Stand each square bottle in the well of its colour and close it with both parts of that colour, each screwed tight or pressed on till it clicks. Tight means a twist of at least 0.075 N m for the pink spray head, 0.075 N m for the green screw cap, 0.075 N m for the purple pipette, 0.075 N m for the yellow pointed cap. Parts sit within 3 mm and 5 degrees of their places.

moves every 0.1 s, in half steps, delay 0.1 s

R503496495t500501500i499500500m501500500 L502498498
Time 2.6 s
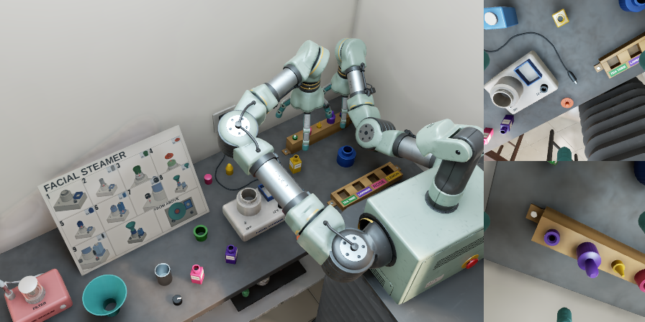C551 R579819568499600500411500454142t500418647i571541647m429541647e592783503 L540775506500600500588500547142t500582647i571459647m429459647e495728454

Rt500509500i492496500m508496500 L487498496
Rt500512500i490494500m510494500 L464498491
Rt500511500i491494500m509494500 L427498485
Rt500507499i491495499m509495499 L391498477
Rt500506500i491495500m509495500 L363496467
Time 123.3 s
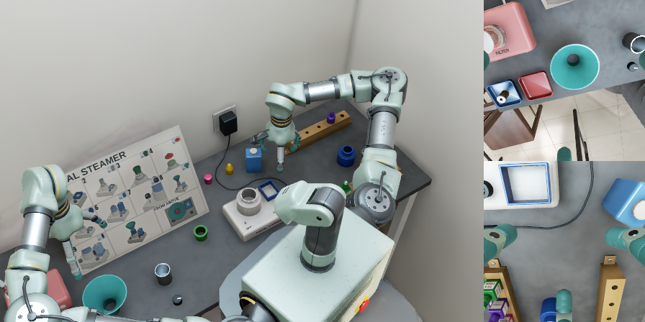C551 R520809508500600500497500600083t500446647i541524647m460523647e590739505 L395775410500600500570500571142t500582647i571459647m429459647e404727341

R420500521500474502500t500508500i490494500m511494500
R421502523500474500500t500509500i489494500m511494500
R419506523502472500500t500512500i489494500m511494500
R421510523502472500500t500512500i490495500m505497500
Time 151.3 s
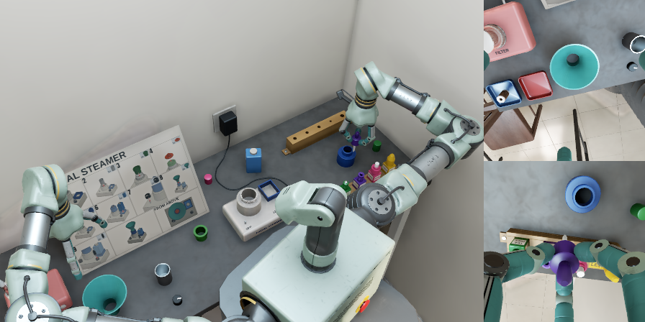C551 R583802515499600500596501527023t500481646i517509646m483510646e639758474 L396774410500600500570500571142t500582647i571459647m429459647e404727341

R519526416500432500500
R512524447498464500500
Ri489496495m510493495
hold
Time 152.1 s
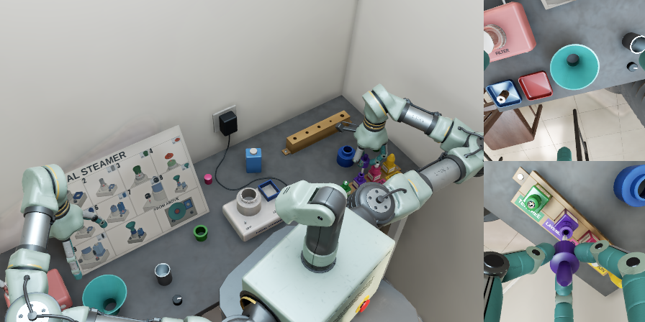C551 R587806499500600499572501569023t500481646i517510646m483509646e646761464 L396774410500600500570500571142t500582647i571459647m429459647e404727341

hold
R502498498
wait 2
R500506500502500500500
R500514500504500499500
R500532500
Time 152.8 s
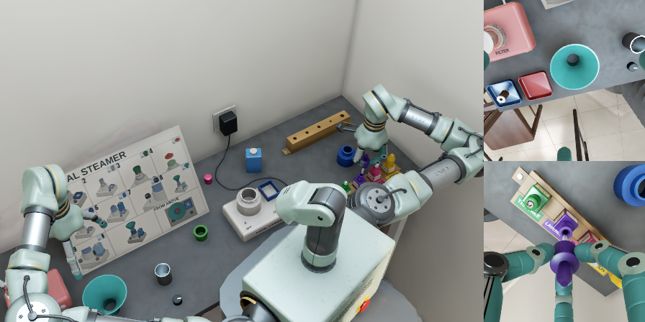C551 R587807499500600499572501569023t500481646i517510646m483509646e646761464 L396774410500600500570500571142t500582647i571459647m429459647e404727341

R502546498i490494495
R502556498
R502558498e501516496
R502546498e500516498
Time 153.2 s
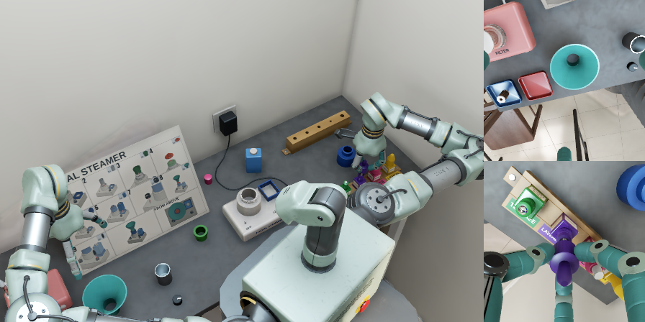C551 R587816499500600500572500569023t500481646i517509646m483509646e647762462 L396774410500600500570500571142t500582647i571459647m429459647e404727341

R500534498
R500522498
R500518498
R502516498
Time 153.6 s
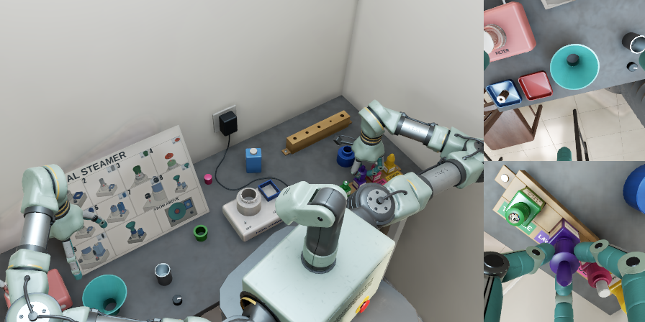C551 R587821499500600500572500569023t500481646i517509646m483509646e647764462 L396774410500600500570500572142t500582647i571459647m429459647e404727341

R502514498
R502510498
hold
hold
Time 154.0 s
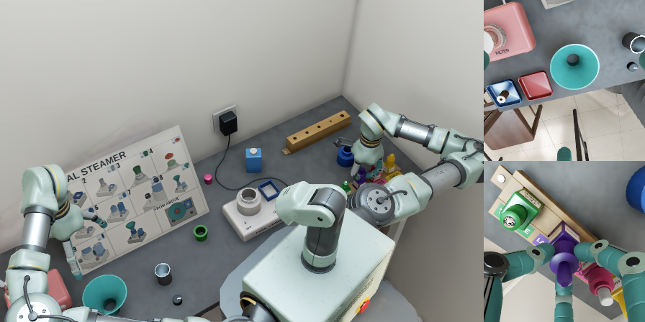C551 R587823499500600500572500569023t500481646i517509646m483509646e647765462 L396774410500600500570500571142t500582647i571459647m429459647e404727341

hold
R502500498
hold
R502500498500512500500
R502500498500534500500
R502500498500566500500e496520501
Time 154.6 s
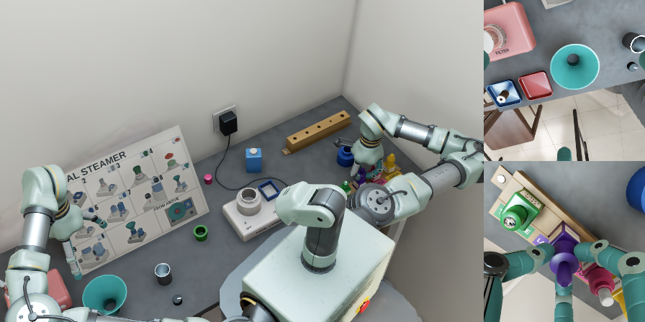C551 R587823499500600500574500567023t500481646i517509646m483509646e647765462 L395774410500600500570500571142t500582647i571459647m429459647e404727341

R502500498500598500500
R502500498500622500500e490536502
R502500498500634500500
R502500498500640500500e496520501
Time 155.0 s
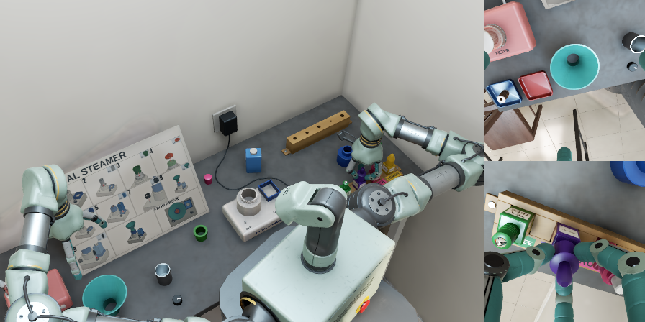C551 R587823499500600500598500522023t500481646i517509646m483509646e646769461 L396774410500600500570500571142t500582647i571459647m429459647e404727341

R502500498500640500500e497502505
R502500498500640500500
R502500498500640500500e497500505
R502500498500640500500e497500505
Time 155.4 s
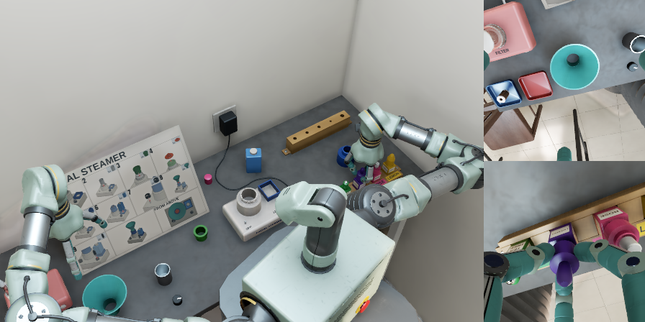C551 R587823499500600500586500449023t500481646i517509646m483510646e646770461 L395775410500600500570500571142t500582647i571459647m429459647e404727341

R502500498500640500500i490496496e495496507
R502500498500640500500
R502500498500640500500e495498507
R502500498500640500500
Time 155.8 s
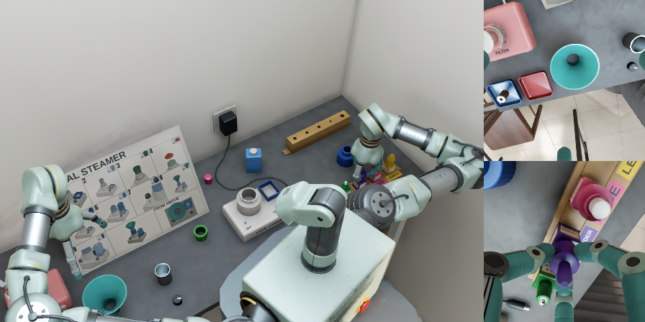C551 R587823499500600500527500404023t500481646i517509646m483510646e646771461 L395774410500600500570500571142t500582647i571459647m429459647e404727341

R502500498498640500500e499498504
R502500498498640500500
R502500498500642500500e497498505
R500500498500642500500e499496504
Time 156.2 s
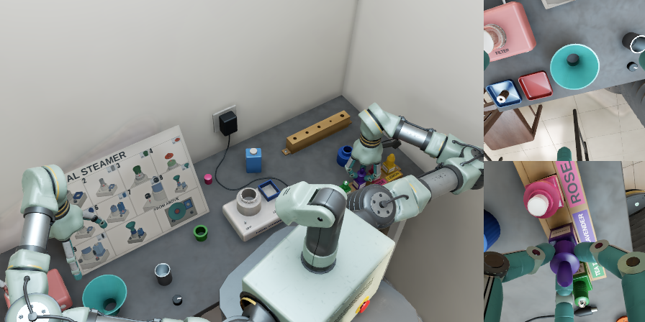C551 R587823499500600499452499412023t500481646i517509646m483510646e646771461 L395774410500600500570500571142t500582647i571459647m429459647e404727341

R500500498500640500500
R500500498500640500500e498502502
R502500498500640500500e498502502
R502500498500640500500e498498502
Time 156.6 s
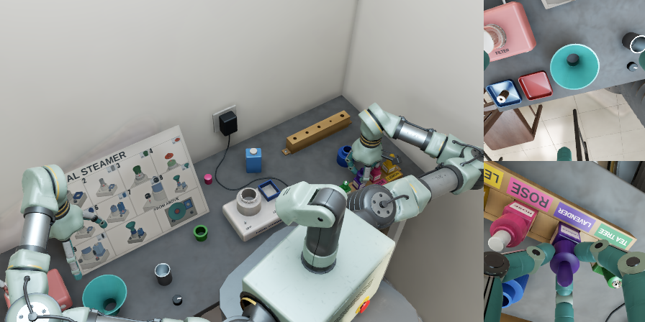C551 R587823499500600500405500470023t500481646i517509646m483510646e646771461 L396774410500600500570500571142t500582647i571459647m429459647e404727341

R502500498500640500500e498500502
R500500498500630500500
R500500498500612500500
R500500498500582500500
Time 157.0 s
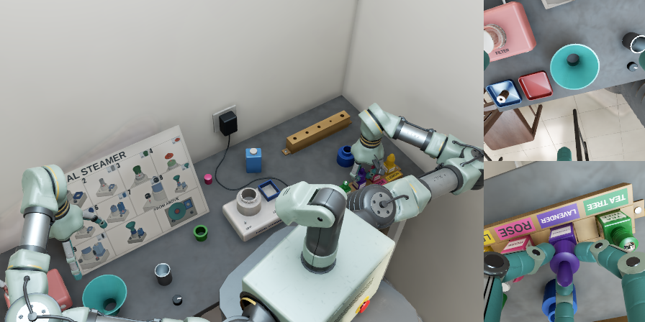C551 R587824499500600500409500542023t500481646i517509646m483510646e646772461 L395774410500600500570500571142t500582647i571459647m429459647e404727341

hold
R502500498500522500500
hold
hold
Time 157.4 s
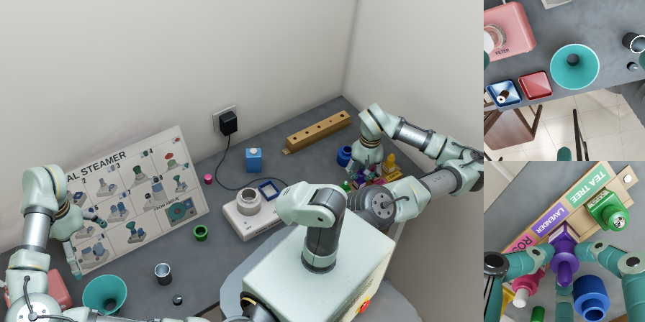C551 R587824499500600500424500565023t500481646i517509646m483510646e646773461 L396774410500600500570500571142t500582647i571459647m429459647e404727341

hold
Rt500507497i492497497m507494497
Rt500502499i497499499m502498499
Rt500499500i501500500m499500500
Rt500498500i502501500m498501500
Rt500497500i503502500m497502500
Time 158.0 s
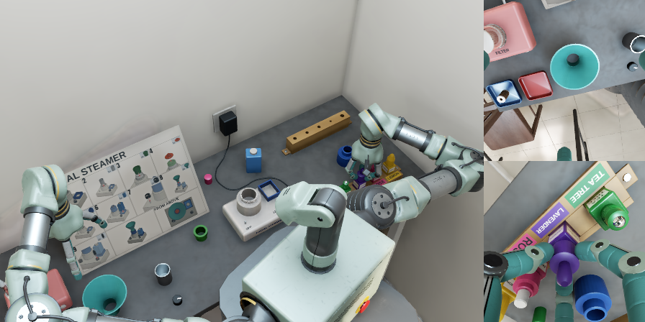C551 R587824499500600500425500566025t500480647i518510646m482510646e646773461 L395774410500600500570500571142t500582647i571459647m429459647e404727341

Rt500497500i503502500m497502500
Rm498501500
Rt500498500i501501500m499501500
R499496496500496502500
R499496496500476502500i500501500m499501500
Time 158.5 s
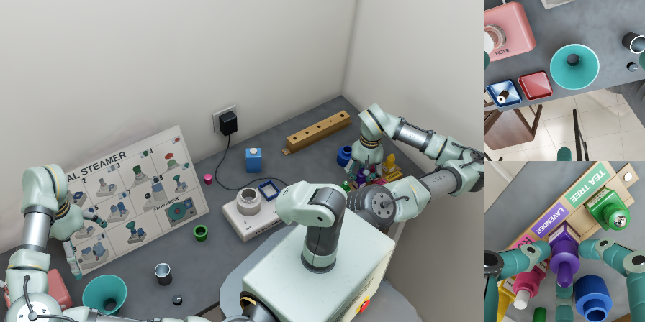C551 R587824499500600500425500566033t500476647i522512646m479512646e646773461 L396774410500600500570500571142t500582647i571459647m429459647e404727341

R500494498500450500500t500499500
R502494498500414500500e501476508
R502496498502388500500
R502496498500370500500
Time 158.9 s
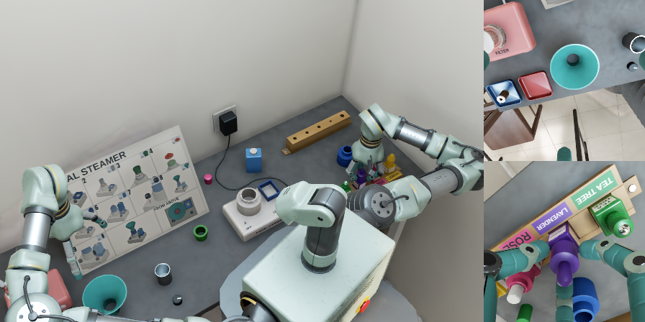C551 R587824499500600499409500541034t500475647i521512646m478513646e646770461 L396774410500600500570500571142t500582647i571459647m429459647e404727341

R500496498502362500500e502464510
R500496498500360500500
R500498498500360500500e500470510
R502498498500360500500
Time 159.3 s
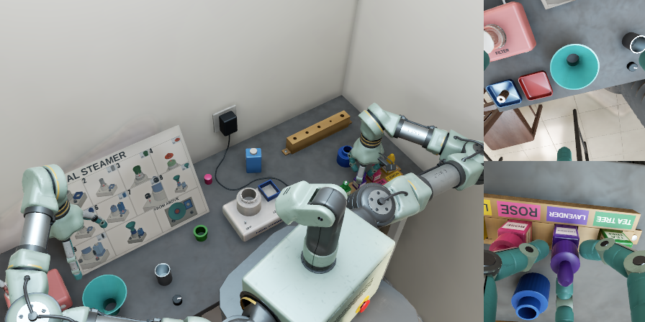C551 R587824499500600499403500477034t500475647i521513646m478513646e647766462 L396774410500600500570500571142t500582647i571459647m429459647e404727341

R500496498500358500500e498472511
R500496498500358500500
R500496498500358500500
R502498498502360500500e499474506
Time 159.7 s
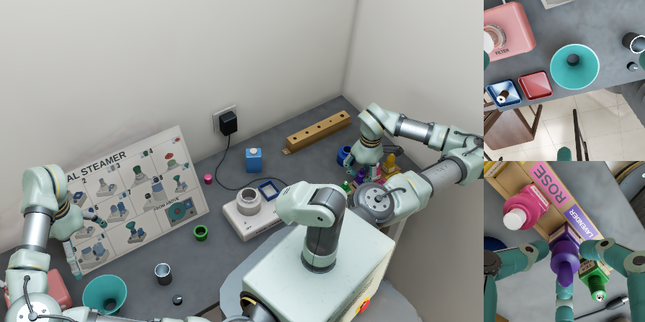C551 R587823499500600499455499411034t500475647i521513646m478513646e647759463 L396774410500600500570500571142t500582647i571459647m429459647e404727341

R502498498500360500500
R501498496500360500500e497482507
R500496498500358500500
R500496498500358500500
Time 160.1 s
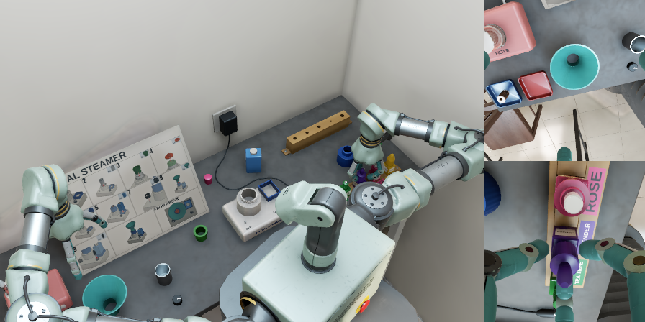C551 R587824499501600499531499405034t500475647i521513646m478513646e647756463 L396774410500600500570500571142t500582647i571459647m429459647e404727341

R500496498500358500500e497480507
R500496498500360500500
R502496498500360500500
R502498498500360500500e499482504
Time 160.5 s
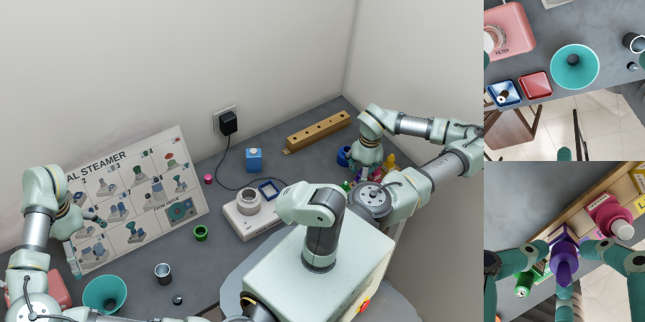C551 R587823499501600500589499454034t500475647i521513646m478513646e647752464 L396774410500600500570500571142t500582647i571459647m429459647e404727341

R502498498500358500500
R500498498500358500500
R500496498500358500500e495484507
R500496498500360500500
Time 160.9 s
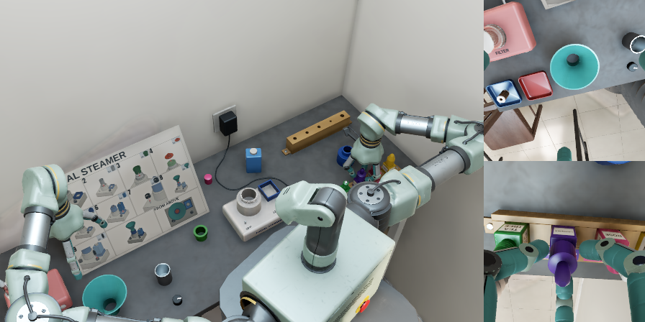C551 R587824499500600500595500530034t500475647i521513646m478513646e646749465 L396774410500600500570500571142t500582647i571459647m429459647e404727341

R501496496500360500500
R502498498500360500500e497484505
R501498496500362500500
R500498498500378500500
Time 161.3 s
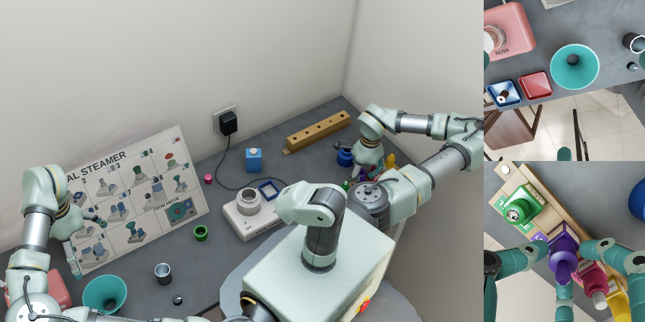C551 R587824499500600500547500588034t500475647i521513646m478513646e646746465 L396774410500600500570500571142t500582647i571459647m429459647e404727341

R500496498500400500500t500504500i497498500m503498500e497494505
R500496498500436500500t500505500i496498500m504498500
Rt500505500i496498500m504498500
Rt500505500i496498500m504498500
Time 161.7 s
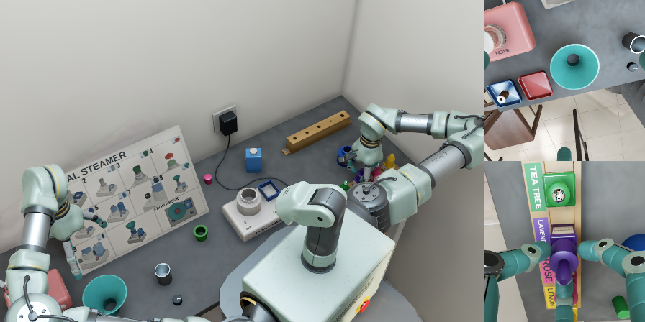C551 R587824499500600500499500600029t500478647i519511646m480512646e646745465 L396775410500600500570500572142t500582647i571459647m429459647e404728341

R502498498t500501500i496497500m504497500
Rt500501499i499499499m501499499
Rt500505498i495497497m505497497
Rt500509496i491495495m509495495
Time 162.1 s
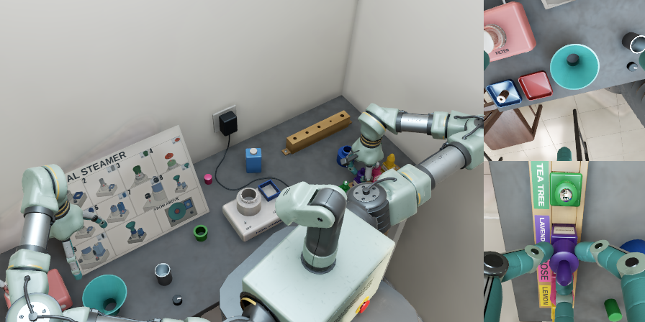C551 R587824499500600500494500600025t500479647i517510647m482510647e646745465 L396774410500600500570500571142t500582647i571459647m429459647e404728341

R500498498500504500500t500510496i489494495m511494495
R500496498500524500500
R500496498500550500500
R500498498502584500500
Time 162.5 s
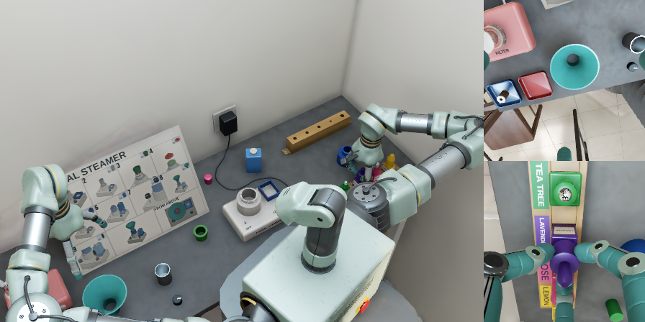C551 R587824499500600500497500600022t500481646i517510646m483510646e646745465 L396774410500600500570500571142t500582647i571459647m429459647e404728341

R500498498502612500500e502514502
R500498498502630500500
R502498498500638502500
R502498498500640502500e504520497
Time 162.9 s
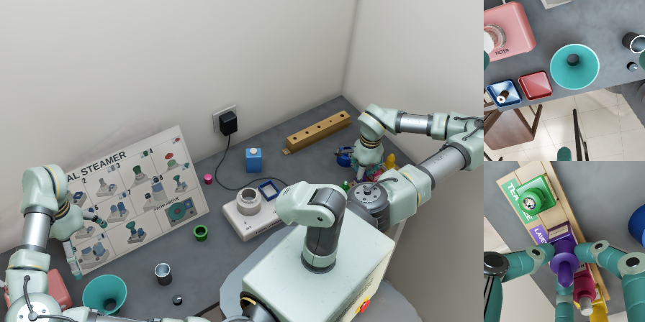C551 R587824499500600500556500583022t500481646i517510646m483510646e646747465 L396774410500600500570500571142t500582647i571459647m429459647e404727341

R501498496500642502500
R499498496500642500500
R500498498500642500500e501520504
R500498498500642500500
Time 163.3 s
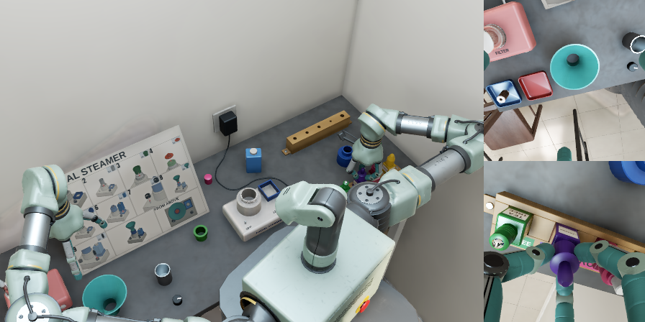C551 R587824499500600500598500519022t500481646i517510646m483510646e647750464 L396774410500600500570500571142t500582647i571459647m429459647e404727341

R500498498500642500500e500524502 Le500500502
R502498498500640500500
R502498498500640500500
R502498498502640500500e498520500
